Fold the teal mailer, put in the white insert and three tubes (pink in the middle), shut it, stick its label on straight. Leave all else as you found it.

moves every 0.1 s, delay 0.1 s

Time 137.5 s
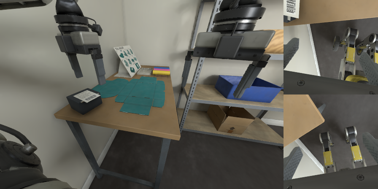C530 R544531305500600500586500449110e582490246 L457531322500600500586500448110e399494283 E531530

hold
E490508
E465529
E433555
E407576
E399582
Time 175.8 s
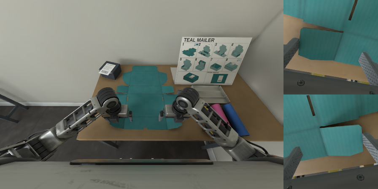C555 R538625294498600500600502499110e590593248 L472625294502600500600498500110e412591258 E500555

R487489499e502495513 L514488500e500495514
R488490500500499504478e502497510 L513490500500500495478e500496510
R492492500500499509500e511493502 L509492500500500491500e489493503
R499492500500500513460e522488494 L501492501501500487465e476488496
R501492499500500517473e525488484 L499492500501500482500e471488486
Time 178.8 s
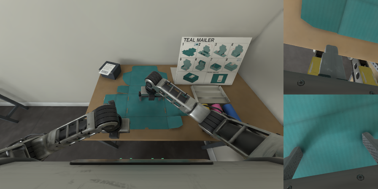C555 R513634330500599514600500500109e567588275 L474623279500600507600500500000e409591254 E500555

R500513499
hold
hold
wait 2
L500501502
hold
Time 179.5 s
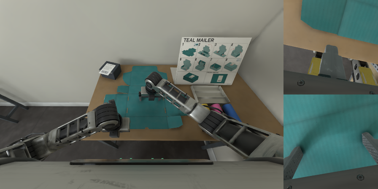C555 R513634331500599514600500500109e567589276 L474623280500600507600500500000e409591254 E500555

L500500502
hold
hold
L503500508
L505500514500499500500e504497514
L504497515e501493521
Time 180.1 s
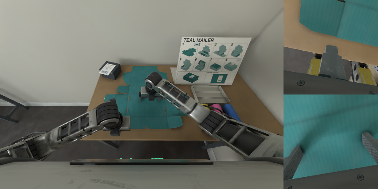C555 R513634331500599514600500500109e567589276 L475623283500600507600500500000e410590257 E500555

L501493515e497489522
L500490515e497488522
L500489515e497486522
L500489516e497485521
L500490517e497484520
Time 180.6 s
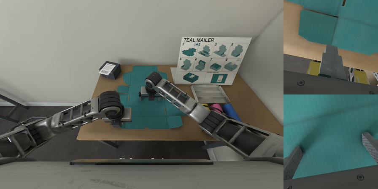C555 R513634331500599514600500500109e567589276 L476618290500600507600500500000e409584269 E500555

L499493518e497484519
L499495519e496484518
L500496520e497485517
L500498521e499489513
L500500520
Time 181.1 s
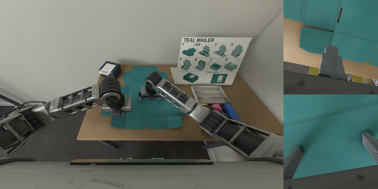C555 R513634331500599514600500500109e567589276 L475614300500600507600500500000e407576278 E500555

L500502520
L500504519
L500506519
L500508518
L499509517
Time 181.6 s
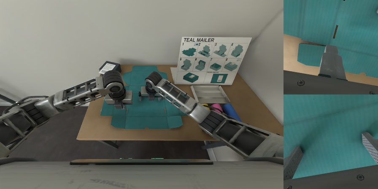C555 R513634331500599514600500500109e567589276 L476617309500600507600500500000e409575281 E500555

L499509514
L500507513
L500492516
L500476521
L500475531499500500500
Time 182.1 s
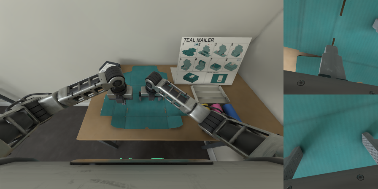C555 R513634331500599514600500500109e567589276 L475614318500600507600500500000e411573284 E500555

L500483540498500500500
L500491548497500500500
L499496553497500499500
L499499555498500499500
L500500555498500500500
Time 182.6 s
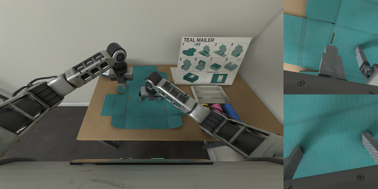C555 R513634331500599514600500500109e567589276 L475609342500600502600500500000e421565294 E500555

L500502553
L500506549499500500500
L499511541
L500515533500500500500
L500519526
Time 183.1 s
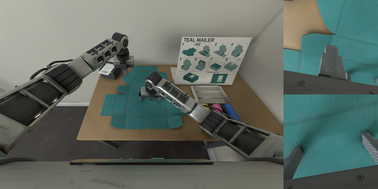C555 R513634331500599514600500500109e567589276 L475612366500600499600500500000e440555303 E500555

L500526511
L499532498
L499524495
L499510499
hold
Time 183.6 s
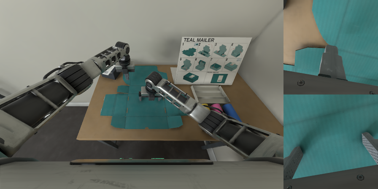C555 R513634331500599514600500500109e567589276 L475622367500600500600500500000e445557302 E500555

hold
hold
hold
L500502501
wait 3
L501502494
L501501487
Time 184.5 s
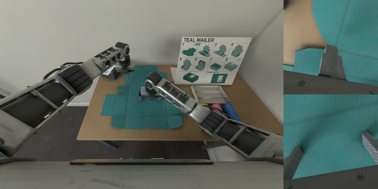C555 R513634331500599514600500500109e567589276 L476622366500600500600500500000e444559302 E500555

L499498485
L499494488501500500500
L500492490508500500500
L500491490515500500500
L499490488521500501500
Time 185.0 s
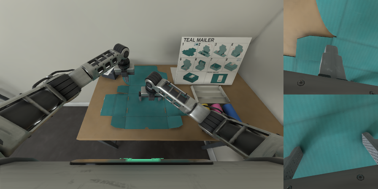C555 R513634331500599514600500500109e567589276 L475619358500599512600500500000e429565296 E500555

L500489487525500501500
L502490484521500500500
L502492483513500499500e479505486
L501495483506501499500
L501498483
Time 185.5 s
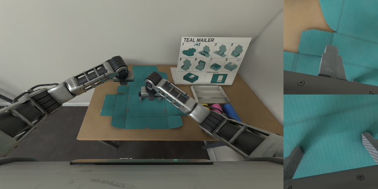C555 R513634331500599514600500500109e567589276 L475614349500591542600500500000e415571288 E500555

L501501483
L501502483
L500504484
L500505485
L500507485
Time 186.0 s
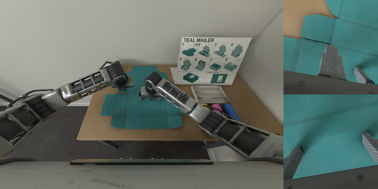C555 R513634331500599514600500500109e567589276 L476614340500591542600500500000e412573284 E500555

L500508486
L500508489
L500508491
L500506494
L500503497
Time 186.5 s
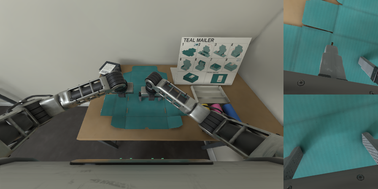C555 R513634331500599514600500500109e567589276 L476618333500591542600500500000e410575281 E500555

L501502499
L500502500
hold
L500501501
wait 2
R503498502 L497502510492500500540
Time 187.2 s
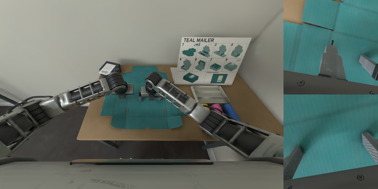C555 R513634331500599514600500500109e567589276 L476618333500591542600500500000e410575280 E500555

R508485505498500500500 L495503519484500499540
R516477513497500501500 L494503523481500498540
R522478517496500502500 L494502521482501497540
R528482521495500502500 L492503520484501497540e513487517
R532486523494500502500 L492504520486500498530
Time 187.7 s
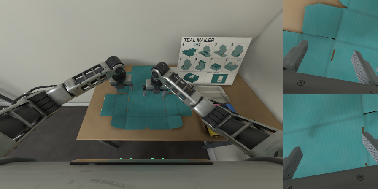C555 R522624337498600508600502500110e571584280 L473620343504599512600496500099e416570288 E500555

R534489525494500502500 L492506517490500498500
R536493525495500502500 L492508514494500499500
R535499522497500501500 L492511512497500500500
R533506519 L494513510498500500500
R525516514499500500500 L495515507
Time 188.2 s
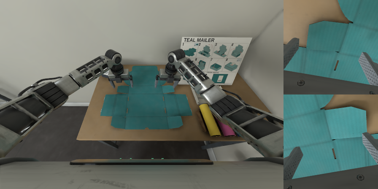C555 R540622349495600500600505500110e576577285 L469624351505600500600495500110e422568293 E500555

R516522509 L496517505
R506523504 L498518502500500500500
R501520501 L500518500
R499515499 L501514499
R500510499 L501510500
